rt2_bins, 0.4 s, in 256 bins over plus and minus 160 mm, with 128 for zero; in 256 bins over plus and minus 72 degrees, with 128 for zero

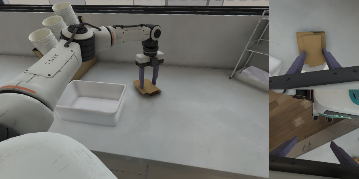R 272 -136 358, 0 0 -100, 0 100 0, 128. L 584 413 42, 1 0 -100, 94 -34 0, 64. Base. Head 45 36. Camera 131 61 413, 57 57 -58, 71 -71 0

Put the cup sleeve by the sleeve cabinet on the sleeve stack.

0 128 128 128 128 128 128 0 128 128 134 128 128 128 47 128 128 128 128 128
